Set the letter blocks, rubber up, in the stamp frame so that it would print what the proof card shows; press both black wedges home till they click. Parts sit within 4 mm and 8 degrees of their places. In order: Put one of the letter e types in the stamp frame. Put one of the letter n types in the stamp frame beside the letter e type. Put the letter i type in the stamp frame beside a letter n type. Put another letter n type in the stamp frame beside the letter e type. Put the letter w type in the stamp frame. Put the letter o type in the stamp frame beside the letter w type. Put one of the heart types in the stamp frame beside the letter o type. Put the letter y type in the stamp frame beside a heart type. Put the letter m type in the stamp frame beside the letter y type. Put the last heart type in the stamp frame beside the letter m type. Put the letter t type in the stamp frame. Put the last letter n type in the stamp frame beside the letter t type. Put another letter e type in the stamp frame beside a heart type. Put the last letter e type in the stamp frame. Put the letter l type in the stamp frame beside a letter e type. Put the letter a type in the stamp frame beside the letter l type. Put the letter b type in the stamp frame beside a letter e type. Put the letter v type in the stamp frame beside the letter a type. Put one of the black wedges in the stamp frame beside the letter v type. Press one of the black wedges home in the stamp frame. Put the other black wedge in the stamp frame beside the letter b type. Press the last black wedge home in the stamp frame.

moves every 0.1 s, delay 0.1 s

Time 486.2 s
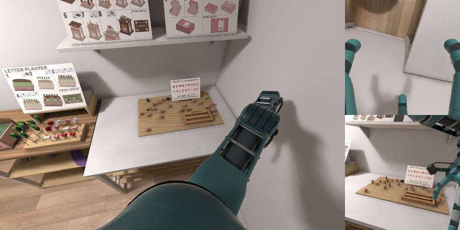C550 R601653333500600500509500600148t500416653i573542653m427542653e560575305

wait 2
R499501503
R498503507501499499500
R496505511503498499500
R495506515504497498500
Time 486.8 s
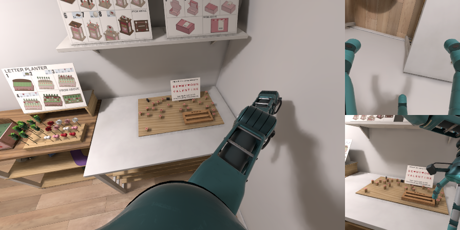C550 R600654336501600501508499600148t500416653i573542653m427542653e558577306

R494508519504496498500
R491509523505496498500
R489510526506495497500e487523504
R487510529507494497500e485523503
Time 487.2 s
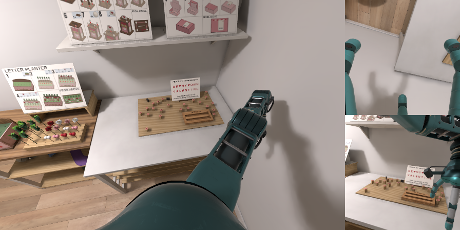C550 R596658346504599509501490600148t500416653i573542653m427542653e554585308

R483512530508494497500e483528503
R479511532509493497500e480530502
R476511531510492497500e478532500
R472510530510492496500e478534498
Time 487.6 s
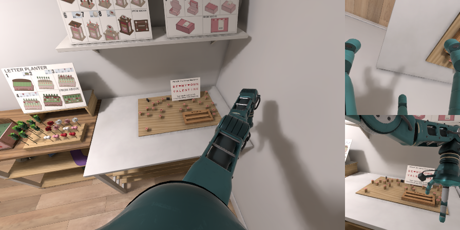C550 R589662358507598521492480598148t500416653i573542653m427542653e546597309

R468509529511492496500
R465507528511491497500
R462506524512490497500
R459504521512490497500
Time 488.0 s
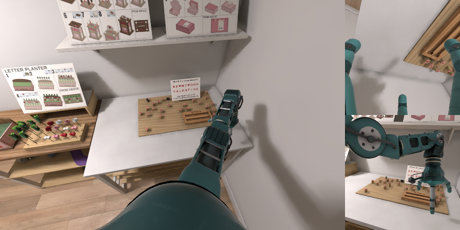C550 R575665371508593537478466591148t500416653i573542653m427542653e534612307

R457502516512490498500
R456499513512490498500
R455498508512490498500
R455495504512490499500
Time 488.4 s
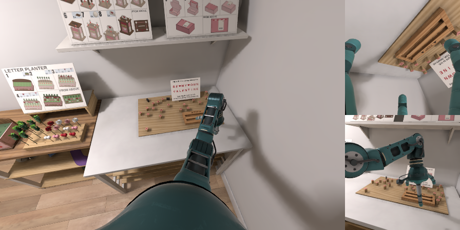C550 R556666378505585553463452580148t500416653i573542653m427542653e523625300

R456494500511490499500
R458492497510491499500
R459491494510491500500
R462490491510491500500
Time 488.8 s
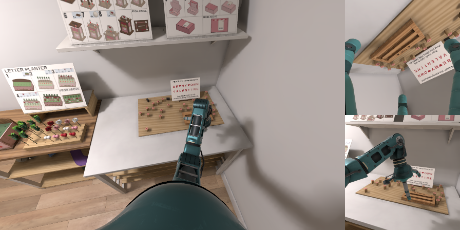C550 R537662378498575566452441565148t500416653i573542653m427542653e514635291

R465490489509492500500
R468490488508493500500
R472491488507493500500
R476491488506494500500
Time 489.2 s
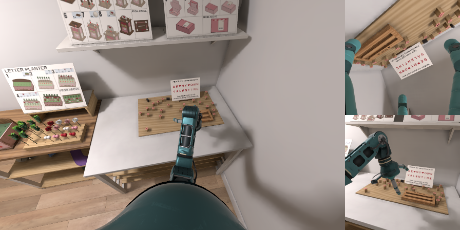C550 R522658373490566575445434551148t500416653i573542653m427542653e508641282

R480492489505495500500
R484493491505496500500
R489495493503497501500
R493496495502498501500
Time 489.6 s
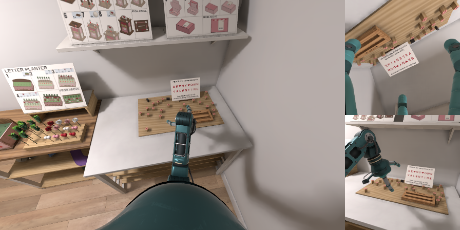C550 R513654369484560579442430542148t500416653i573542653m427542653e506644276

R496498497
hold
hold
hold
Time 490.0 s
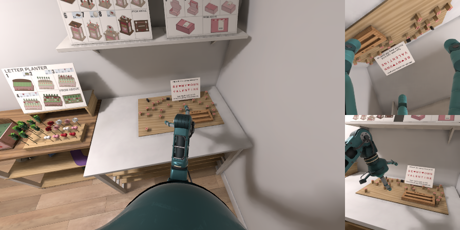C550 R512654368484559579442429540148t500416653i573542653m427542653e505645275

B501500495
B503500484
B505500470
R502500501 B507500457
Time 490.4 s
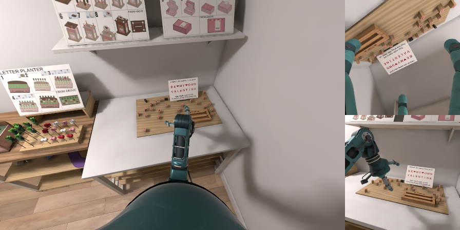C550 R513653368484559579442429540148t500416653i573542653m427542653e505645275

B509500446
B510499436
R501500500 B511499430
R501500500 B512499427
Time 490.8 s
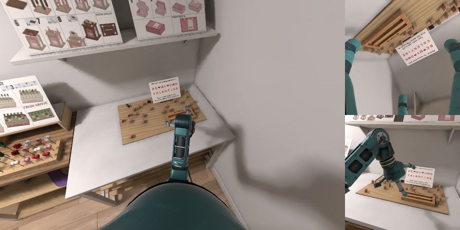C550 R513653368484559579442429540148t500416653i573542653m427542653e504645275

B513499425
B513499425
B512499428
B511499435
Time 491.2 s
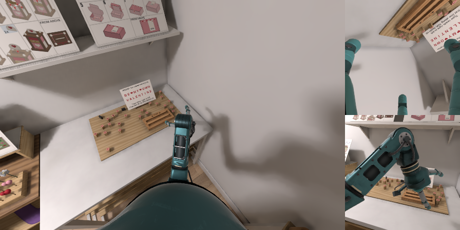C550 R513654368484559579442429541148t500416653i573542653m427542653e504645275

B510499443
B508500454
B506500465
R498500500 B504500478
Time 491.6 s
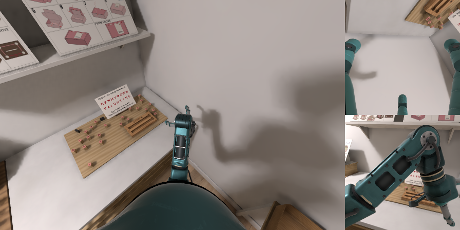C550 R513654368483559579442429540148t500416653i573542653m427542653e505645275

hold
R498500499 B507500505
B518500518
B532501531
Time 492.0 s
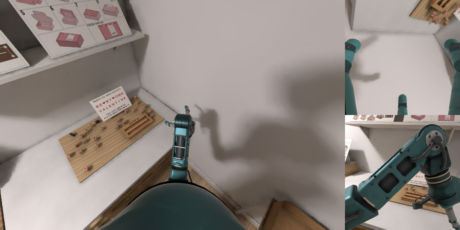C550 R512653369484558579442429540148t500416653i573542653m427542653e505645277

B544502542
R499503506499499500500 B554502550
B560503554
B563503558
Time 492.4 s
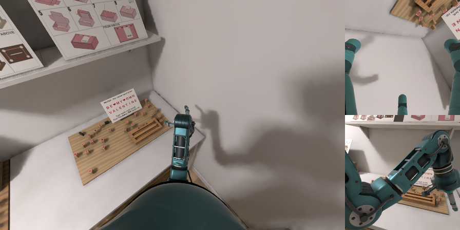C550 R512654368483559579442429540148t500416653i573542653m427542653e506644271

B562503558
B559503555
B553503550
B544502540
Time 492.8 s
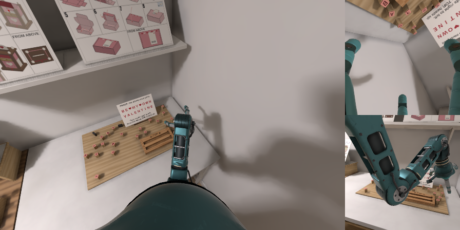C550 R512654367483559579441430540148t500416653i573542653m427542653e505644275

B533501529
R500498497 B520501517
R501498496
hold
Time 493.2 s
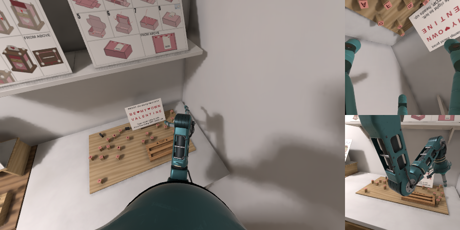C550 R512654367483559579441430540148t500416653i573542653m427542653e506644275

hold
hold
hold
R489506500495491493500t500501500i499500500m501500500
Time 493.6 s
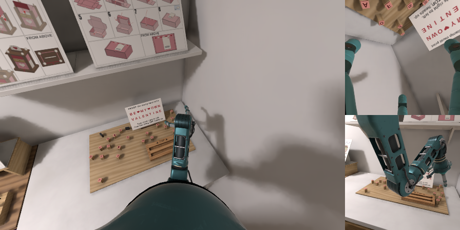C550 R512654368483559579441429540148t500416653i573542653m427542653e505645275

R476509496491481485500t500507500i494497500m506497500
R465512492487472479500t500512500i490494500m510494500
R457515490483465475500t500511500i490494500m510494500
R451516488481462474500t500508500i491495500m509495500
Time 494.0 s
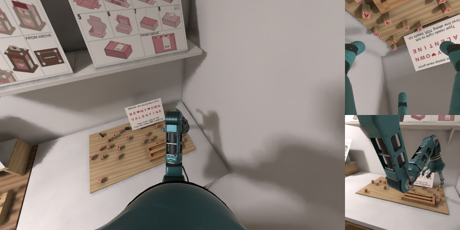C550 R498659365476578557412457521129t500427653i563536653m437537653e500643280

R447516487481462475500t500506500i491495500m509495500
R444515484481464477500t500505500i491495500m509495500
R442513481482467479500t500505500i491495500m509495500
R441511479484471483500t500507500i491495500m509495500
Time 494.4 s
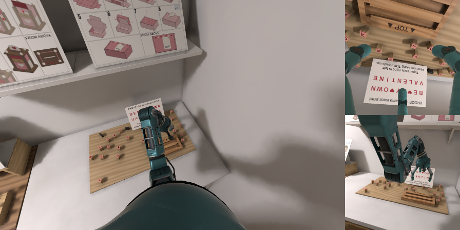C550 R475666356486597521403491477109t500434653i553531653m447531653e486638285

R441510479487474486500t500508500i490494500m510494500
R442509478490478490500t500508500i490494500m510494500
R442508477492481493500t500508500i490494500m510494500
R442508476494484495500t500508500i490494500m510494500
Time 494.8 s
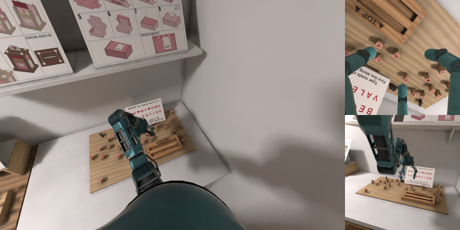C550 R450670346499600502416500446084t500444653i541524653m459524653e472634285

R442508476497486497500t500508500i489494500m511494500
R442508475499488500500t500509500i489494500m511494500
R443508475500489501500t500512500i489494500m511494500
R449511477500491502500t500512500i490494500m510494500
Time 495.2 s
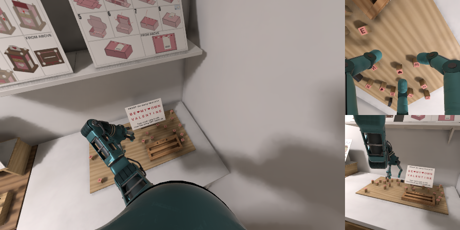C550 R422675334502600499429501430054t500458653i527516653m473516653e459629281

R457514480501493503500t500513500i495497500m505497500
R475514488t500513499i496498499m504498499
R492511496t500504499i494497498m506497498
R500506500t500512495i481489491m519489491
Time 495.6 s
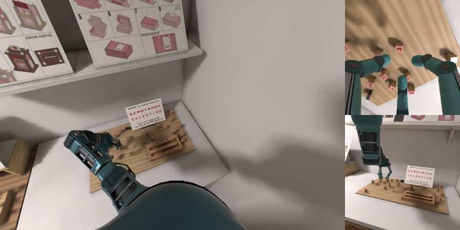C550 R413680330501600500432500427035t500470652i520512652m479512652e454627278

Rt500504500i500500501m500500501
Rt500502501i505503502m495503502
Ri508505503m492505503
R500503501t500500501i504502501m496502501
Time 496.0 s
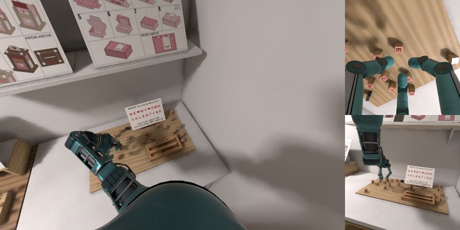C550 R413680330500600500432500427032t500474652i520512652m480512652e454627278

R500517505
R499531509
R500529507
R500519502500500501500
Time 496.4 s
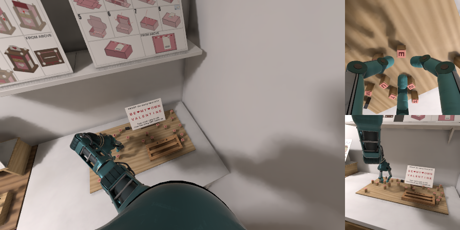C550 R413690332500600500432500427033t500474652i521512652m479512652e453625280

R500515500
R500514499
R500511500
R500507500
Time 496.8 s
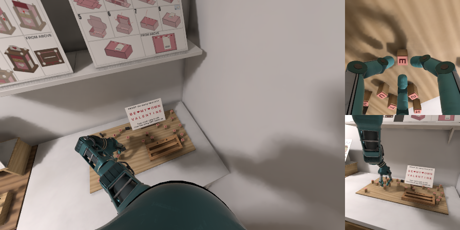C550 R412696332500600500432499427033t500474652i521512652m479512652e452624280

R500503500
R500501500
hold
hold
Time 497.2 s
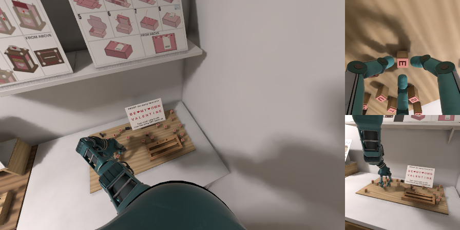C550 R412697332500600500432500427033t500474652i521512652m479512652e452624281

Rt500505501i497498501
hold
Rt500506500
Rt500504499i496498499
hold
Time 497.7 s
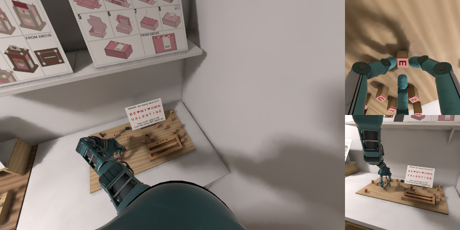C550 R413697332500600500432500427027t500480653i518511653m479512652e452624280

Rt500502499i496498499
Rt500503499i495497499
Rt500504499
Rt500505499i495497499
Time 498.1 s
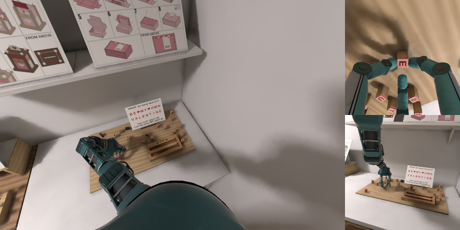C550 R413697332500600500432500427025t500481653i517510653m479512652e452624280

Rt500506498i494497497
Rt500507498
hold
R500499500
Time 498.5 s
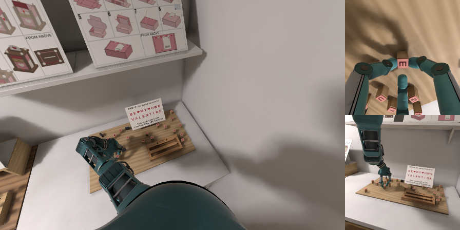C550 R413697332500600500432500427025t500483653i517510653m479512652e452624281

R500491500
R501482500
R508473501498498499500
R519468502497495499500
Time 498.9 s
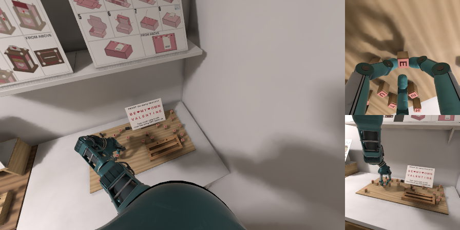C550 R413692332500600500432499427024t500483653i517510653m479512652e454626280

R532472503496491500500
R544480504495488501500
R553487504496484502500
R559491503499481503500
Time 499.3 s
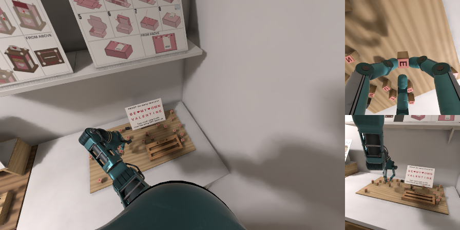C550 R431680334499600493447494416024t500483653i518510653m479512652e468636277

R563495502502479502500
R564499501505478502500
R564504499509479501500
R561509498511482500500
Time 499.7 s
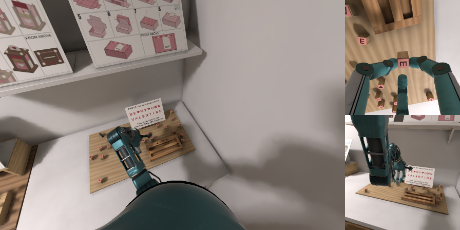C550 R458680334497600500476499403024t500483653i518510653m479512652e488647265

R540518498508488499500
R516524498505495499500
R502522498
R498514499
